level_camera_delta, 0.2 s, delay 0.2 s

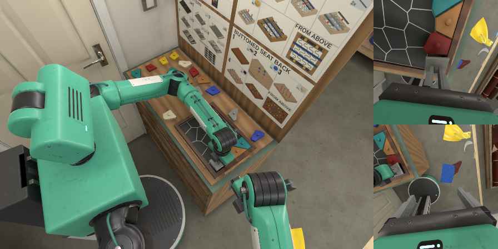R 155 668 111, 0 100 0, 44 0 -90, 110. L 120 883 339, 0 100 0, 60 0 -80, 12. Base. Camera 965, -2 86 51, 100 2 0

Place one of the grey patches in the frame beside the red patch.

R500500500500500500500 L500511500500500500488 B500500500
